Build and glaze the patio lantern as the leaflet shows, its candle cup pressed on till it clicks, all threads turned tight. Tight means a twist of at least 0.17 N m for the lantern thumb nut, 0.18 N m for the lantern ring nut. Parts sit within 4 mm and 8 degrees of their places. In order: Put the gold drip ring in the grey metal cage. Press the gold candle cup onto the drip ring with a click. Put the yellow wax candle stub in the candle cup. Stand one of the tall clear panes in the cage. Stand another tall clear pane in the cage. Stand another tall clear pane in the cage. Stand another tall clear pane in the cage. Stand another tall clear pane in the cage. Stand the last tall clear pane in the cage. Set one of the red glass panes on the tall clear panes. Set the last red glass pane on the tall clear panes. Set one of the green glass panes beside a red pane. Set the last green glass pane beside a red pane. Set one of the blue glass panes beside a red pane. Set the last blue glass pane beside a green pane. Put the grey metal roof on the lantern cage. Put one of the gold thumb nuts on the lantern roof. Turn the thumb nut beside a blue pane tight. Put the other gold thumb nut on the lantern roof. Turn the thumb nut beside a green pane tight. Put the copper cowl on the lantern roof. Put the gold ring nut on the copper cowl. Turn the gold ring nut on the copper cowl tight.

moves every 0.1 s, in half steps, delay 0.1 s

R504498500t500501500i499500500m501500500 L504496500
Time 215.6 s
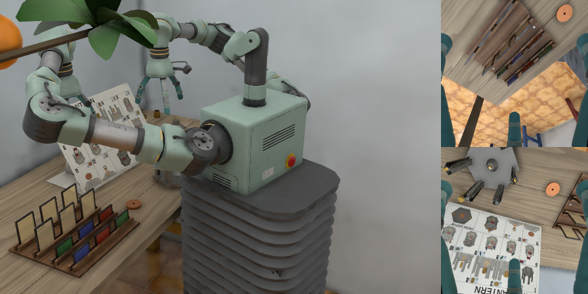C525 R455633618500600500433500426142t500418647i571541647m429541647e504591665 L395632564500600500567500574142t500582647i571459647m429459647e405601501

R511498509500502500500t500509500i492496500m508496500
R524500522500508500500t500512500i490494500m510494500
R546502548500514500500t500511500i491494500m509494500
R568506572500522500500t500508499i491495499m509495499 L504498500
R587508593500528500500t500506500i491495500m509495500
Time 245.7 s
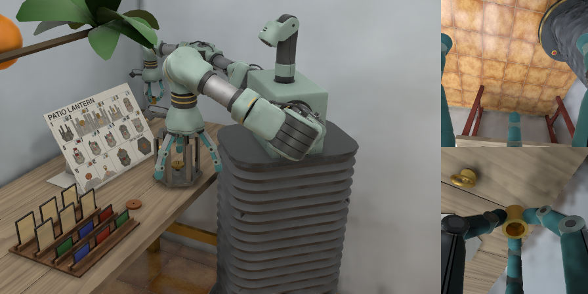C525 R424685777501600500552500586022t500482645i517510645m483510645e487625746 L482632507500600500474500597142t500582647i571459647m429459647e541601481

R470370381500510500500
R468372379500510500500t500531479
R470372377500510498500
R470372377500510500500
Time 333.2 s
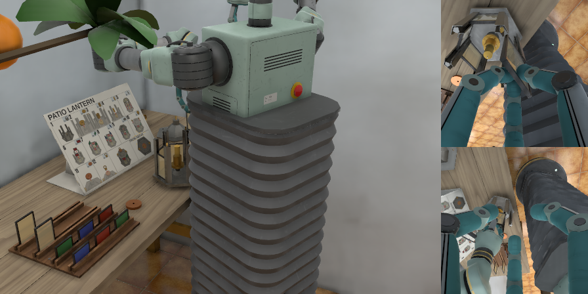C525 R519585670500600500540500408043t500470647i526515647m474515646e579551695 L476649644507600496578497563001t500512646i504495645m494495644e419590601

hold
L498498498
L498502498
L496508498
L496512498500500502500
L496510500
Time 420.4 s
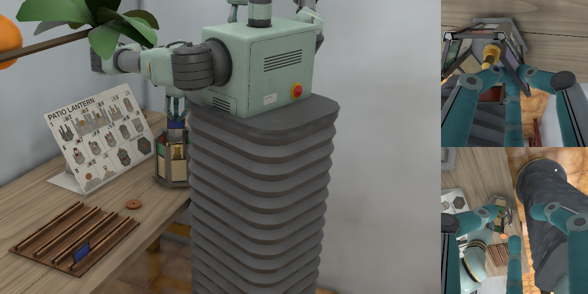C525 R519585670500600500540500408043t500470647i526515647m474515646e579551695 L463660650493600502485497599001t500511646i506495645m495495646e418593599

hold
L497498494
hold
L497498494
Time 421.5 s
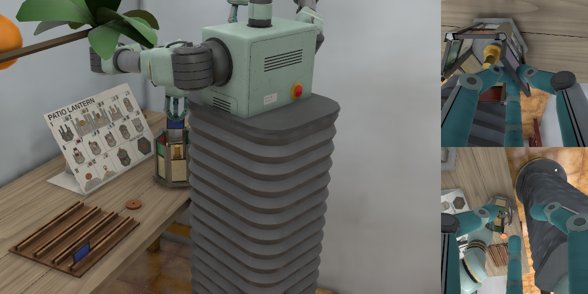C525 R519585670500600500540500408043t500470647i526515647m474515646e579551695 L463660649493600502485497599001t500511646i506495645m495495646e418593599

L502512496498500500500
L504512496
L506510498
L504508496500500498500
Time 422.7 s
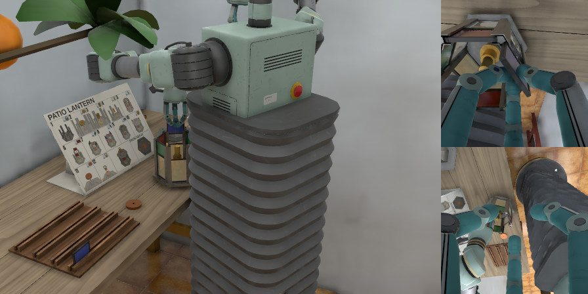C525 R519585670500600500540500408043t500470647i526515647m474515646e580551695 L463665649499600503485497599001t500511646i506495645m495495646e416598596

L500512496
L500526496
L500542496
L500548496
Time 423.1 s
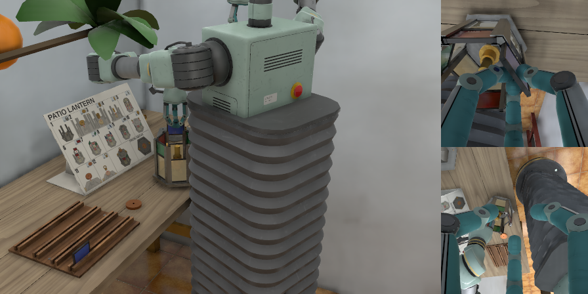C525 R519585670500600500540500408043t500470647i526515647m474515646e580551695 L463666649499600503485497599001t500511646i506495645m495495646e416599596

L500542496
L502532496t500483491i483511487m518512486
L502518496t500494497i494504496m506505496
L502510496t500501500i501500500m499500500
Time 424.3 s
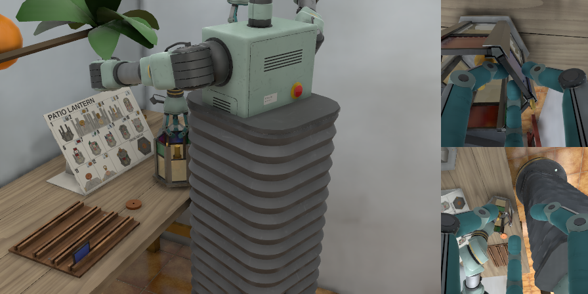C525 R519585670500600500540500408043t500470647i526515647m474515646e579551695 L463675649499600503485497599017t500518646i513492646m487491646e417604595

L491460487494496500500
L471446458494490500500
L446438423496482500500
L425434393498476500500
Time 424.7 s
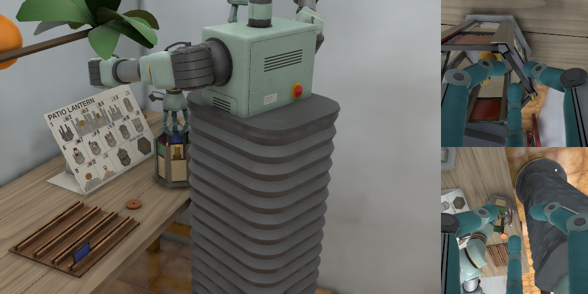C525 R519585670500600500540500408043t500470647i526515647m474515646e579551695 L462671648500600501483499599025t500520646i517490646m482490646e416601595

L412432376500472498500
L411434368500472500500
L411442362500470500500
L417454357500470500500
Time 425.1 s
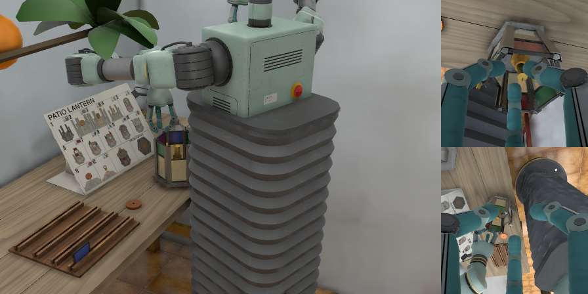C525 R519585670500600500540500408043t500470647i526515647m474515646e579551695 L451662633500600500472500596025t500520646i518489646m482490646e403595578

L424470351498468500500
L432490346498468500500
L441508343498468500500
L449528339500470500500
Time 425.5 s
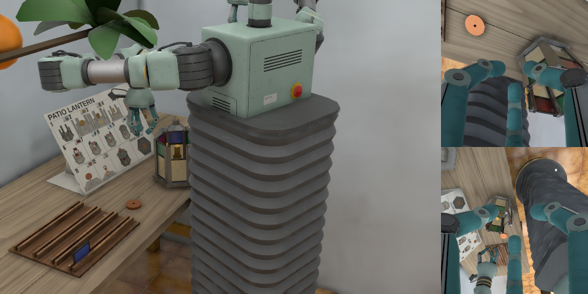C525 R519585670500600500540500408043t500470647i526515647m474515646e580551695 L438656612500600501456500590025t500520646i518489646m482490646e395591552

L457540340500470500500
L461550340500470500500
L465554341498470500500
L465554341498470500500
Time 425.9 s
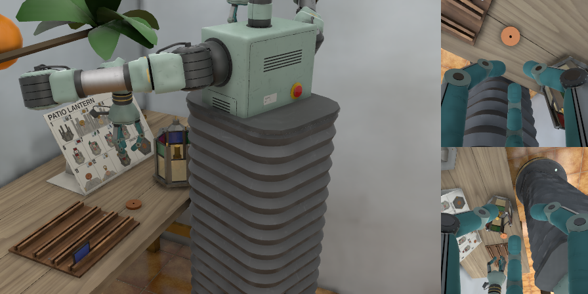C525 R519585669500600500540500408043t500470647i526515647m474515646e580551695 L429661584500600501441499580025t500520646i518489646m482490646e395593523

L467554341498472500500
L465554343500472502500
L467554343500472502500
L465554343500470502500
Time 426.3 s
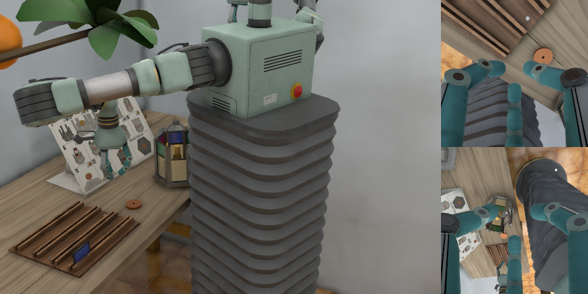C525 R519585669500600500540500408043t500470647i526515647m474515646e580551695 L423670560501600500429500570025t500520646i518489646m482490646e404591495

L465554343500470500500
L465554341500470500500
L465554343500470500500
L466550349500472502500e565458437
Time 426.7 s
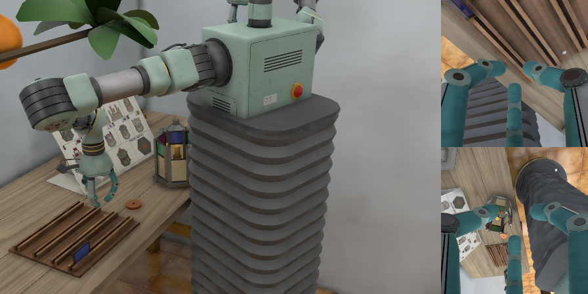C525 R519585669500600500540500408043t500470647i526515647m474515646e579551695 L417679536500600500418500558025t500520646i518489646m482490646e417583476

L469548361500474502500
L479546394500480502500
L488542431
L495530465500494500500
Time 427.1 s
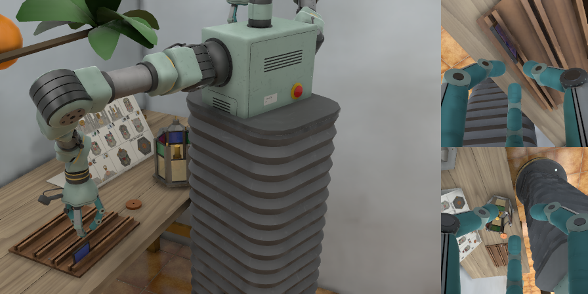C525 R519585669500600500540500408043t500470647i526515647m474515646e579551695 L412687514500600500411500546025t500520646i518489646m482490646e426577467

L499516486
hold
hold
hold
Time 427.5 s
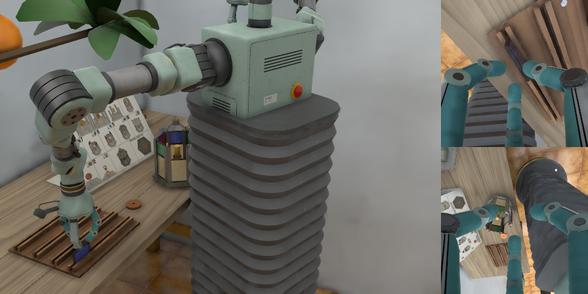C525 R519585669500600500540500408043t500470647i526515647m474515646e579551695 L411691509500600500410500543025t500520646i518489646m482490646e426577467

hold
hold
L504498502
hold
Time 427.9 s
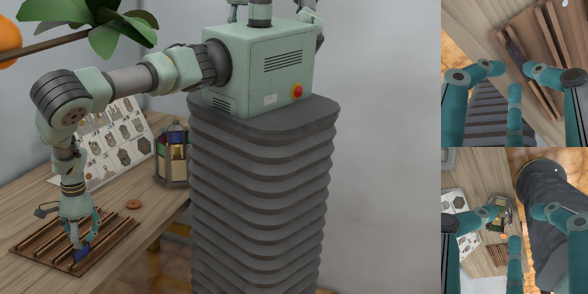C525 R519585669500600500540500408043t500470647i526515647m474515646e579551695 L411691509500600500410500543025t500520646i518489646m482490646e426577467

hold
L504496502
hold
hold
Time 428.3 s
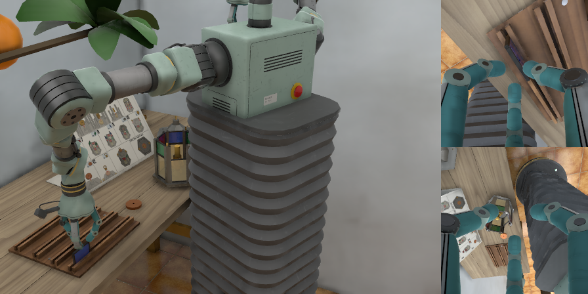C525 R519585669500600500540500408043t500470647i526515647m474515646e579551695 L411691510500600500410500543025t500520646i518489646m482490646e426577468

hold
L502514498
L502530498t500496500i497502500m503502500
L502544498i496502500
L500544500t500495500i496502500m504502500
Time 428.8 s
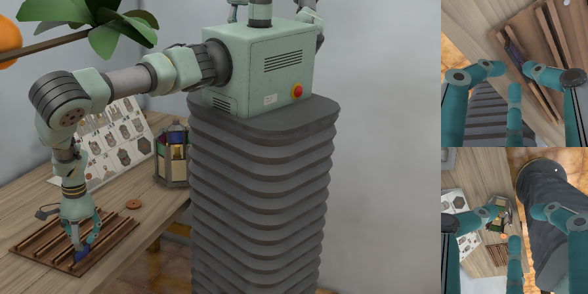C525 R519585669500600500540500408043t500470647i526515647m474515646e579551695 L411694510500600500410500543022t500518646i517490646m483490646e425578468

L502532500t500495500i496503500m504502500
Lt500496500i496503500m504502500
Lt500496500i496503500m504502500
Lt500499500i496503500m504502500
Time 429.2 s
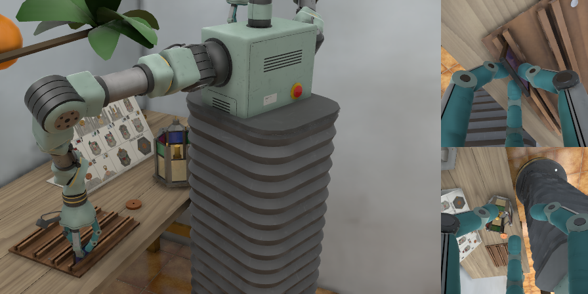C525 R519585669500600500540500408043t500470647i526515647m474515646e579551695 L411699510500600500410500543013t500514646i513493647m487492646e421582471

L502498500t500501500i495503500m504503500
Li495503500m504503500
Li494503500m505503500
Li500501499m505503500
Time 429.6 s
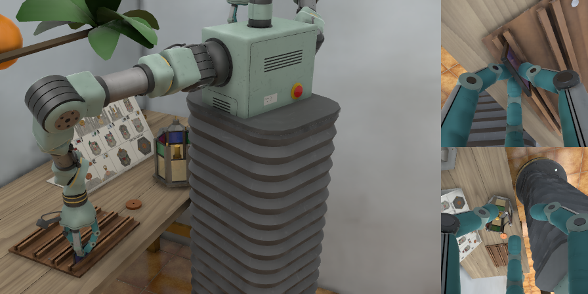C525 R519585669500600500540500408043t500470647i526515647m474515646e579551695 L411699510500600500410500543007t500515647i508495648m491495647e421582472

Li498502498
Lt500490495i489507492m510506493
L502494498t500483491i479513485m518511485
L502478498t500477487i473516479m524515478
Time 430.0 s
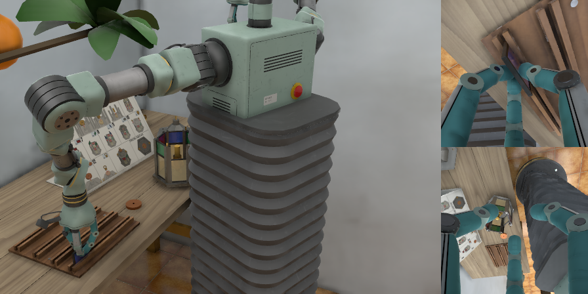C525 R519585669500600500540500408043t500470647i526515647m474515646e579551695 L411699510500600500410500543004t500515647i507496646m494496647e421582472

L504458504500502500500t500479488
L508444529500508500500m524514480
L515436561500514500500
L520434600500522500500
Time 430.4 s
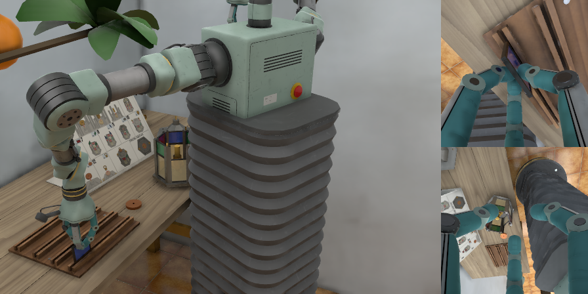C525 R519585669500600500540500408043t500470647i526515647m474515646e579551695 L411694511500600500411500545001t500513646i505497646m494497646e423580470

L524432628500526500500
L526432647500532500500
L528432653500532500500
L529430655500534500500
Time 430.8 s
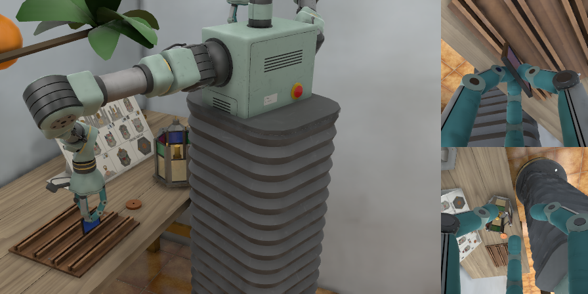C525 R519585669500600500540500408043t500470647i526515647m474515646e579551695 L414684531500600500418500557001t500513646i505497646m494497646e420581473

L531430655500534500500
L531430655500534500500e420544622
L532430653500534500500e420534640
L530430653500532500500
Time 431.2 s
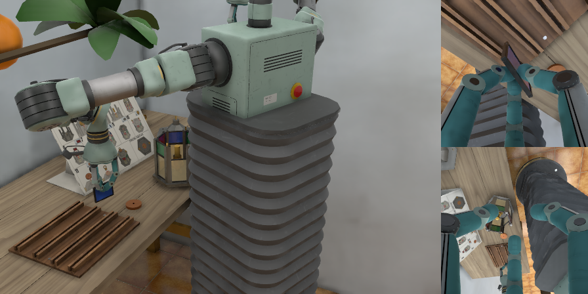C525 R519585669500600500540500408043t500470647i526515647m474515646e579551695 L419673555500600500429500571001t500513646i505497646m494497646e409589487

L530430653500534500500
L536432653500534500500
L546434652500534500500
L564442646502536500500
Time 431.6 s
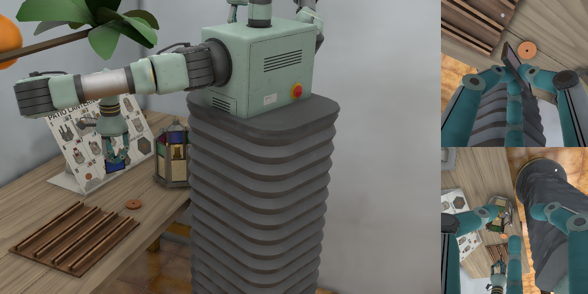C525 R519585669500600500540500408043t500470647i526515647m474515646e579551695 L423663579500600500443500582001t500513646i505497646m494497646e398592511

L585450637502536498500
L608462621504538496500
L626474607504536494500
L641484592506536495500
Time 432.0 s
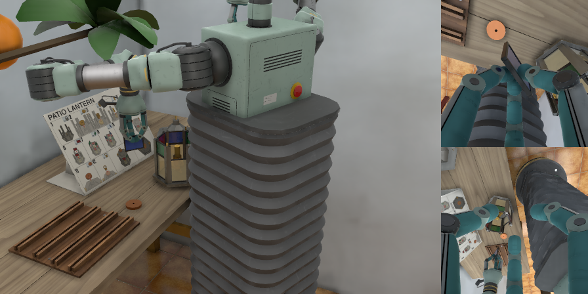C525 R519585670500600500540500408043t500470647i526515647m474515646e579551695 L436656600501600501460500592001t500513646i505497646m494497646e394592540

L648492580506534495500
L645498568506532495500
L630504557506528495500
L593518540504520494500
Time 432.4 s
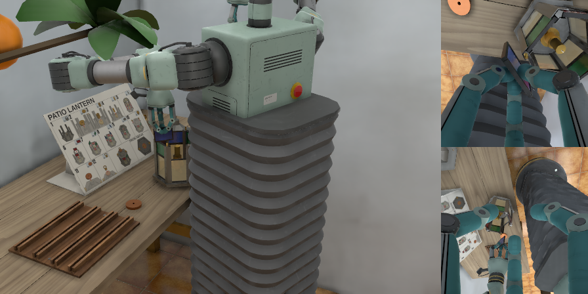C525 R519585670500600500540500408043t500470647i526515647m474515646e580551695 L458655613504600503478498597001t500513646i505497646m494497646e399595566

L556530523502512496500
L525528508
hold
hold
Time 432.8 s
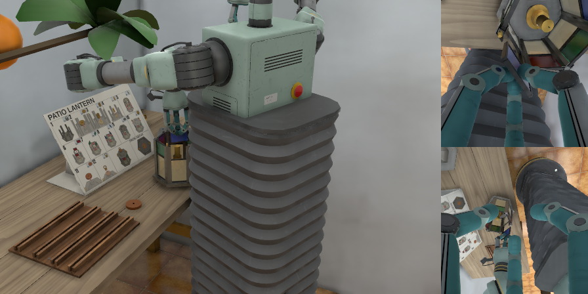C525 R519585670500600500540500408043t500470647i526515647m474515646e580551695 L468659617506600503485497599001t500513646i505497646m494497646e404599578

hold
hold
hold
hold
hold
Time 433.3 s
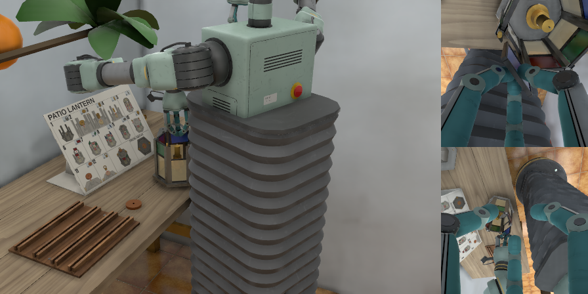C525 R519585670500600500540500408043t500470647i526515647m474515646e580551695 L468660617507600504485497599001t500513646i505497646m494497646e405600578

L498498496
hold
L498498496
L498498496
hold
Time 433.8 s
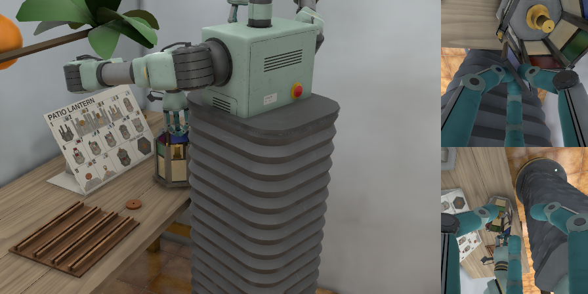C525 R519585670500600500540500408043t500470647i526515647m474515646e580551695 L468660617507600504485497599001t500513646i505497646m494497646e405600578

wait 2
L500500496
L498504496
L498510496
L496510496
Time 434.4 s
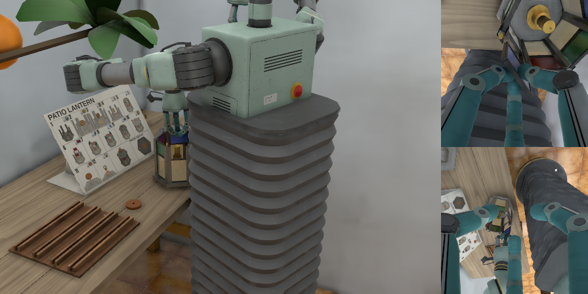C525 R519585670500600500540500408043t500470647i526515647m474515646e580551695 L467660617507600504485497599001t500513646i505497646m494497646e404600577

L494510496
L494508496500500502500
L498508496500500504500
L502508496497500508500
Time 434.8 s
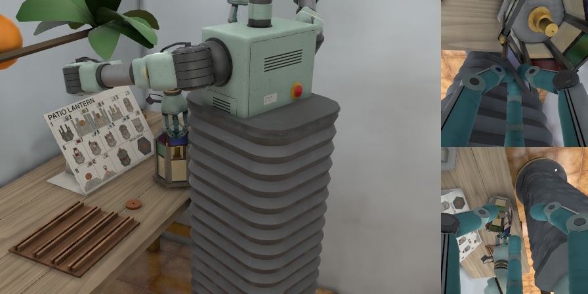C525 R519585670500600500540500408043t500470647i526515647m474515646e580551695 L466662617506600504485497599001t500513646i505497646m494497646e404601577

L506510498497500510500
L506510500499500512500
L506508498499500510500
L504504498
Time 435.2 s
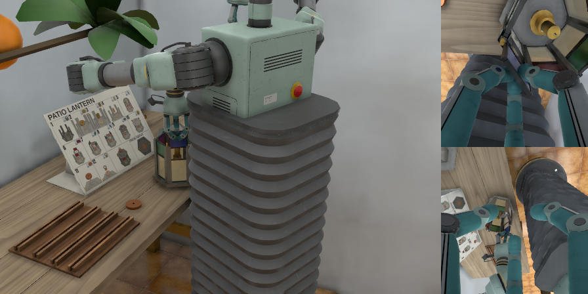C525 R519585670500600500540500408043t500470647i526515647m474515646e580551695 L467664617501600503485498599001t500513646i505497646m494497646e406601580

hold
hold
hold
L500514496
L500528496
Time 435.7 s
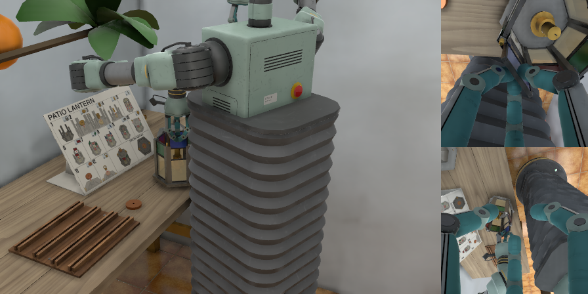C525 R519585670500600500540500408043t500470647i526515647m474515646e580551695 L467664617499600502485497599001t500513646i505497646m494497646e407601582

L500544496
L500548498
L500542496
L500532496t500484492i481511486m518511486
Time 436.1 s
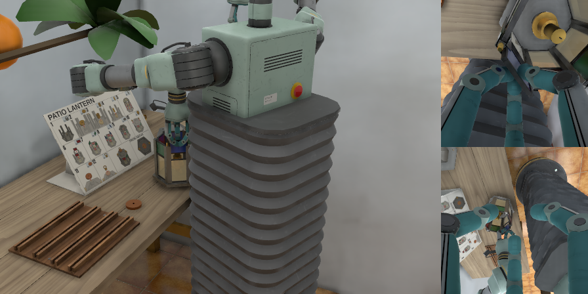C525 R519585670500600500540500408043t500470647i526515647m474515646e580551695 L467670617499600502485498599001t500513646i505497646m494497646e407605581

L500518498t500495498i493504496m507504496
Lt500501500i501500500m499500500
Lt500502500i502499500m498499500
L500500496t500503500i503499500m498499500
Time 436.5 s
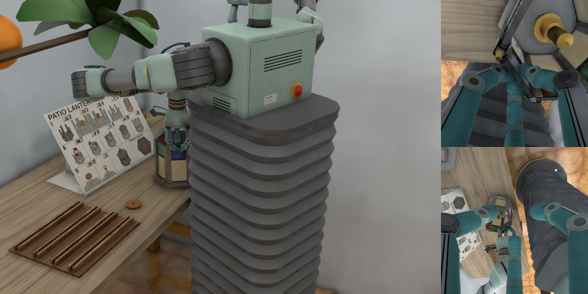C525 R519585670500600500540500408043t500470647i526515647m474515646e580551695 L467674617499600502485498599003t500514647i506496646m493496646e408607580

Lt500504499i503498499m497498499
Lt500505500i508496500m494497500
Lt500503500i508496500m494496500
Lt500499500i506497501m495497501
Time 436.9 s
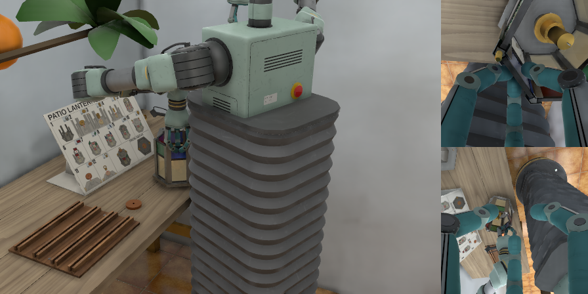C525 R519585670500600500540500408043t500470647i526515647m474515646e580551695 L467675617499600502485497599011t500519646i509494645m490494646e408608580

L500494498
L500480498498500500500t500498500
L496460496496496498500
L479432482494482498500
